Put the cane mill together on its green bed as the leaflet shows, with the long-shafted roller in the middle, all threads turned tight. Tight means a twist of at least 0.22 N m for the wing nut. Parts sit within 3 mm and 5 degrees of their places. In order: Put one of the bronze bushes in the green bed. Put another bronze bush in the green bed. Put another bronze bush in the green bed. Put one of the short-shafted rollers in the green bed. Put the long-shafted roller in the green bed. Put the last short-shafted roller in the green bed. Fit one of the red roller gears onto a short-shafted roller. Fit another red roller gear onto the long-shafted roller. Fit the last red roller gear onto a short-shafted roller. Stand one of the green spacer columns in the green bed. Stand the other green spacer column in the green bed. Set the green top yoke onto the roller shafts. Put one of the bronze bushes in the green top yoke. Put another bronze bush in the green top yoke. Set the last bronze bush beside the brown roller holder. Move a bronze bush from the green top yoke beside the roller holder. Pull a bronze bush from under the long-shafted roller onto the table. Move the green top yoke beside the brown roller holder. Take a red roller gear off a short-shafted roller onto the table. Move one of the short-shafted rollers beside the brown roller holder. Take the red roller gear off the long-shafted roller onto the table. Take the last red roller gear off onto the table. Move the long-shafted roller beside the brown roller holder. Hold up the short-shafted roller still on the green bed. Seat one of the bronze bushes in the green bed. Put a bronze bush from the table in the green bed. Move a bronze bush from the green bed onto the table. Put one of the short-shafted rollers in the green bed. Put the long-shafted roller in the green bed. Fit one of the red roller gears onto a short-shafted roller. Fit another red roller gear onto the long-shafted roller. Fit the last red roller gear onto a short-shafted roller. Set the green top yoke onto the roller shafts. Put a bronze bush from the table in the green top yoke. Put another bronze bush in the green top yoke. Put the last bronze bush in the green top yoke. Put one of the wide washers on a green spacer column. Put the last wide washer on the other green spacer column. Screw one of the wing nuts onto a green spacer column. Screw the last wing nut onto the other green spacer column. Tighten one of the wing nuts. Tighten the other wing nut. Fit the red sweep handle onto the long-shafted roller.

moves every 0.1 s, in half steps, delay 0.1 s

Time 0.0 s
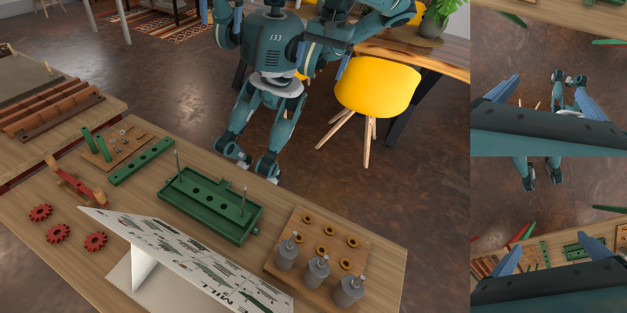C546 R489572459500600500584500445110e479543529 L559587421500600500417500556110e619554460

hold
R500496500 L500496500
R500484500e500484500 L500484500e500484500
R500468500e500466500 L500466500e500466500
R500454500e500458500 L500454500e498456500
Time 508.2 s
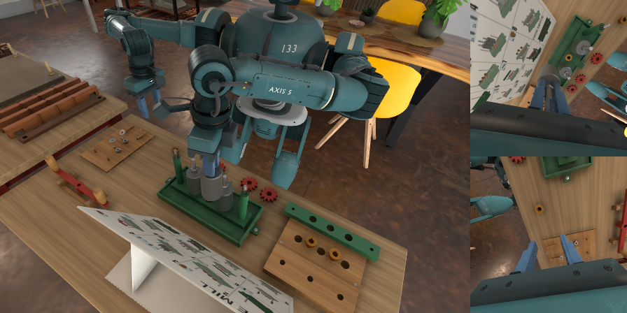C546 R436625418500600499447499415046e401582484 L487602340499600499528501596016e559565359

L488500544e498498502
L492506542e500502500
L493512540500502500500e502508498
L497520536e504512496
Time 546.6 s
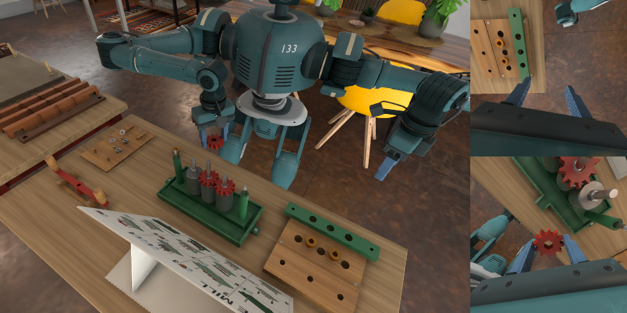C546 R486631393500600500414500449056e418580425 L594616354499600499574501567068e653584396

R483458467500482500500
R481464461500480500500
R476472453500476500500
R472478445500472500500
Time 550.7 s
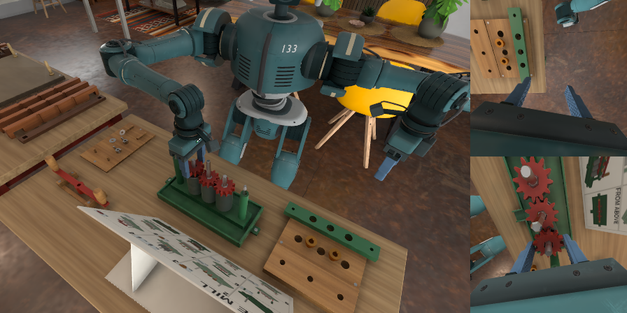C546 R473634368500600499447500415056e420584422 L594616354499600499574501567068e653584396

R500510500
R500508500
R500506500
hold
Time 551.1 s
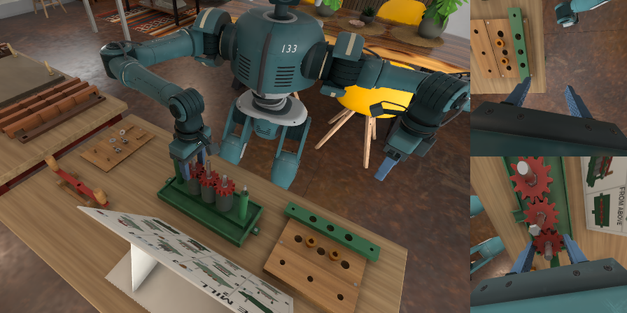C546 R473637368500600499447500415056e420585422 L594616354499600499574501567068e653584396

hold
R500502500500500500511 L498490498500500500486
R500500500 L494484496500498500500
R500488500 L484492491502494500500
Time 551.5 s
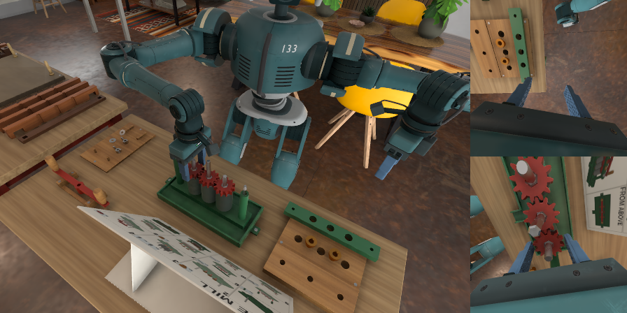C546 R473637368500600500447500415065e420585422 L594614354499600499574501568060e653584396

R500472500 L475506485502492500500
R500452500e504468498 L467526479500490500500
R500438500 L461546475500488500500
R498444502 L457568472500488500500
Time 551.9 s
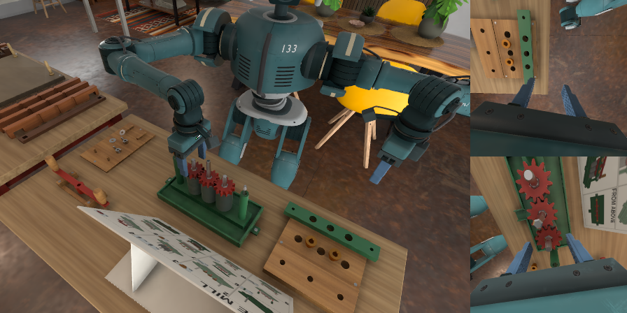C546 R473629368500600499447500415067e420582422 L588617350500600500569501572054e650584390

R494460506 L451582468500486500500
R485472519 L451590468500486500500e470512457
R477474531 L453592470498486500500e469510459
R464476549 L455588474498488500500
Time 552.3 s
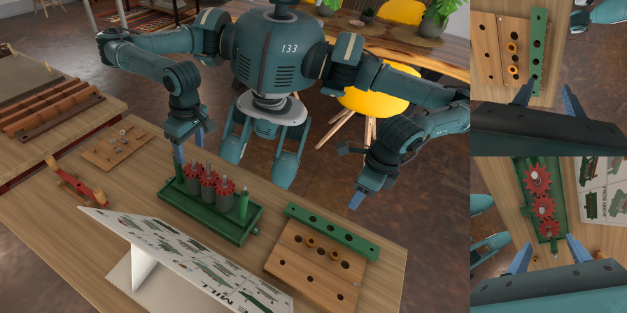C546 R471621371500600499447500415067e419577423 L578635344500600500562500579054e644586382

R450478566 L461580475500488500500
R441478578 L471562481500490500500
R439480584 L482540489498494500500
R437484586 L490524494
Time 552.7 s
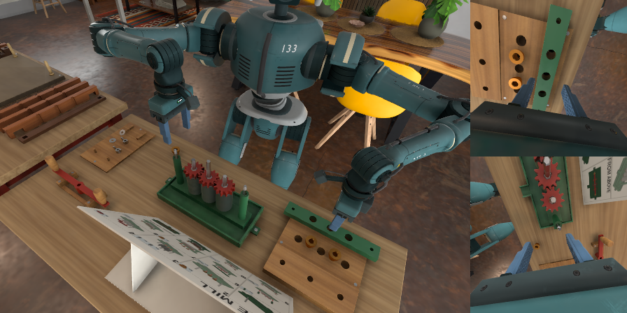C546 R460616386500600499447499415067e410576437 L570651339500600500555499584054e637590374

R435486586 L496514498
R435488586
R437490586
R439494582
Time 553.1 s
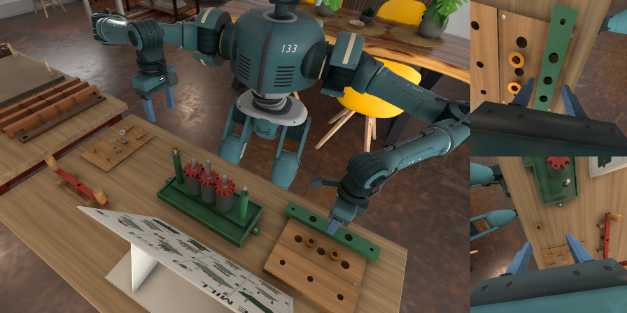C546 R446613405500600499447499415067e402578459 L569654339500600500555500584054e636591373

R445498574
R458504556
R471508537
R485508521
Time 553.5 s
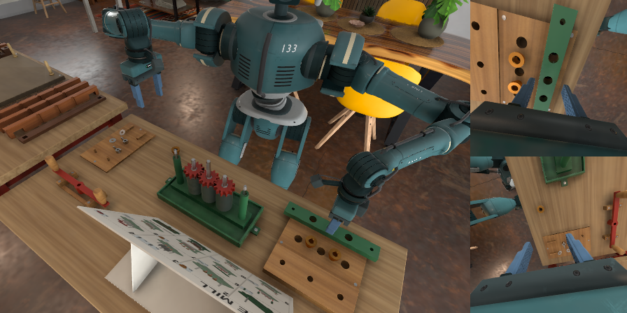C546 R436613419500600499447499415067e400581480 L569654339500600500555500584054e636591373

R492508510
R498506502500500502500
R500502500
hold
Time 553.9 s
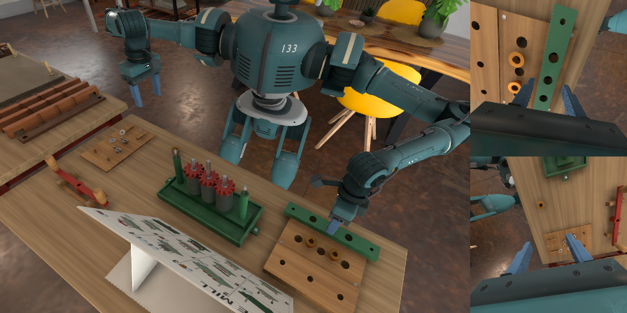C546 R434615421499600499447499415067e401582485 L569654339500600500555500584054e636591373

hold
L500510498
L500520498
L500532500
L500538500
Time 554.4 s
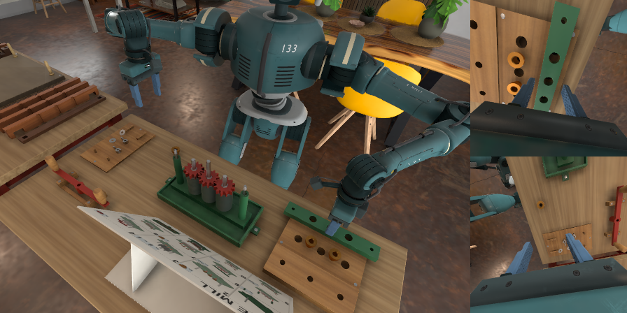C546 R434615421499600499447499415067e401582485 L569656338500600500555500584054e636592373

L500534500
L500524500
L500514500
L500508500
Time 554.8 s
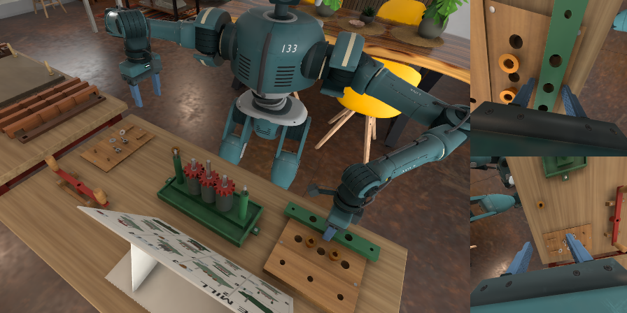C546 R434615421499600499447499415067e401582484 L569663339500600500555500584054e635594372

hold
hold
L500500500500498500460
L500500500500498500460
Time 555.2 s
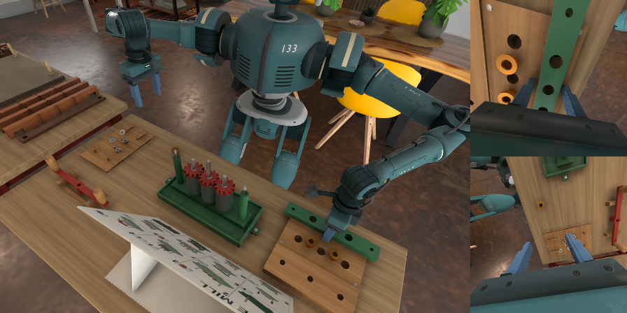C546 R434615421499600499447499415067e401582484 L569664339500600500555500584054e635594372

L500500500500500500460
L500500500500500500460
L500500500500500500490
L500500500500500500490
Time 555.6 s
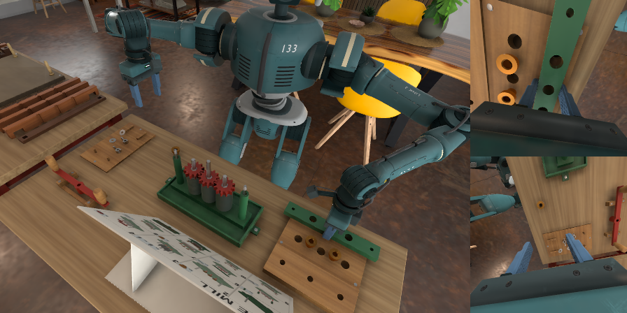C546 R434615421499600499447499415067e401582484 L569664339500600500554500584040e635594372

L500500500500500500490
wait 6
L500488500
L498476500
L492460502
L486452506
L478442513
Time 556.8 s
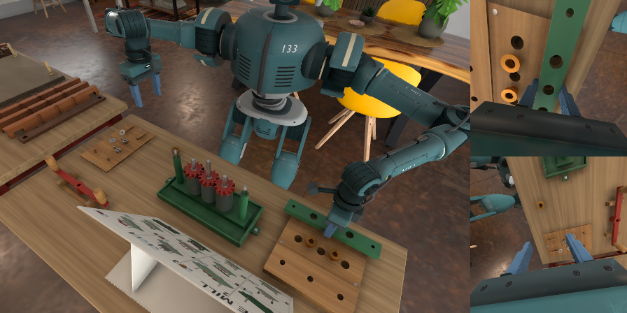C546 R434614421499600499447499415067e401582484 L568658339500600500554500584040e635593372

L471442517
L461444519e481486483
L453446522e475480477
L443442524
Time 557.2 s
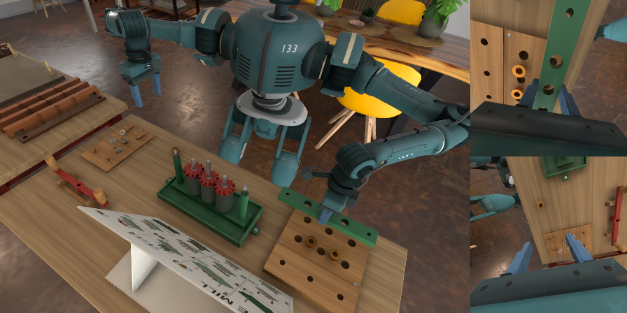C546 R434614421499600499447499415067e401582484 L561649343500600500554500584040e633591370

L437440526
L429438527500502502500
L425436525
L423438521
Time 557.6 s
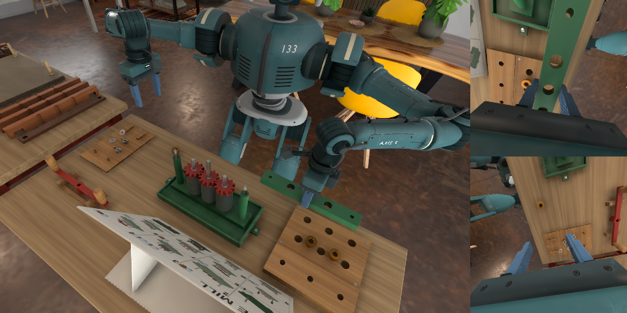C546 R434615421499600499447499415067e401582484 L547637348500600500554500584040e623587363

L421440519
L419442517
L418442515e421466477
L420446511e421464483
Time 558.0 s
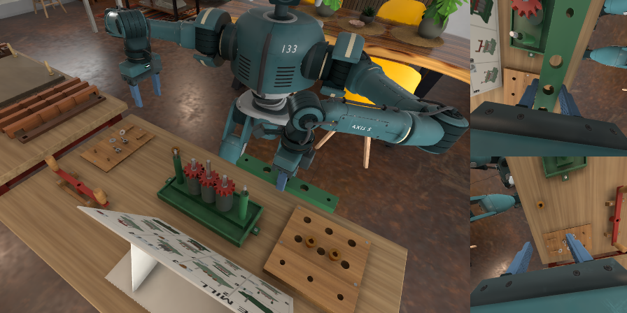C546 R434615421499600499447499415067e401582484 L530625352500600500554500584040e607583356

L420448509
L422454507
L426458505
L430462501
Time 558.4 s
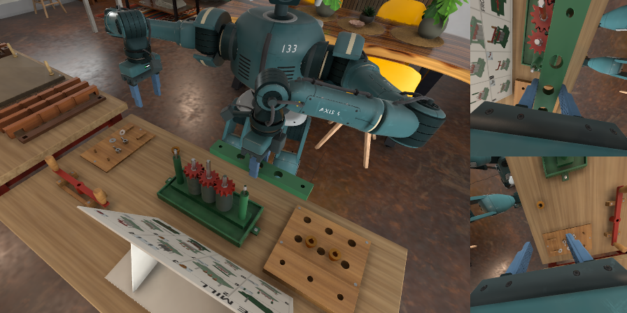C546 R434615421499600499447499415067e401582484 L513616354500600500554500584040e589577353

L434466498
L438474496
L442478496
L448486496
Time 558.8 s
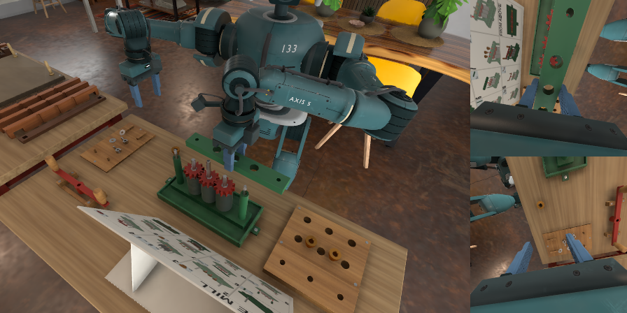C546 R434615421499600499447499415067e401582484 L499611353500600500554500584040e574573354

L454492494
L462498491
L468504493e470498509
L478512495e478504505
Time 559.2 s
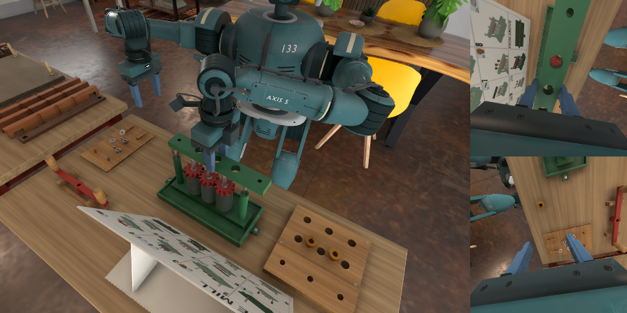C546 R434615421499600499447499415067e401582484 L489611351500600499554500584040e564572356

L486514497e486506503
L494510498e494506500
L498504500
hold
